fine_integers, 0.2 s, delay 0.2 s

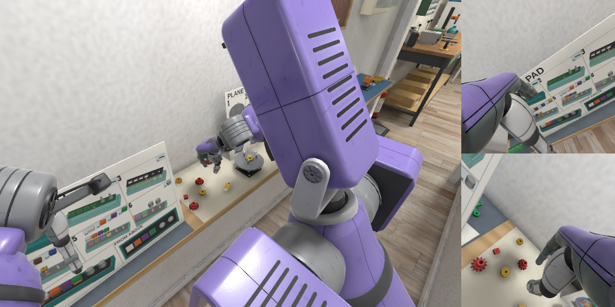R 471 -127 1019, 4 -15 -99, 100 5 3, 17, tips 15 24 124, 15 70 125, 6 43 74, -10 40 66. L 391 308 1173, 0 0 -100, -100 0 0, 96, tips 15 12 123, 21 -106 124, 4 -106 125, -13 -107 122. Base. Camera 33 302 1544, 50 -62 -61, -76 -65 3
47096,-12660,101933,20781,21816,-1221,1719,1464,2431,12419,1512,6975,12505,609,4325,7378,-983,4045,6571,39106,30828,117299,-22220,22193,25,9600,1501,1197,12309,2112,-10564,12424,400,-10618,12530,-1256,-10691,12154,0,0,0

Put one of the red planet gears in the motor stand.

47564,-5358,97474,23172,21151,-15,1703,1473,2421,12419,1441,6968,12484,569,4368,7359,-985,4044,6580,39098,30824,117322,-22217,22200,1,9600,1501,1197,12309,2112,-10564,12424,400,-10618,12530,-1256,-10691,12154,0,-7,0
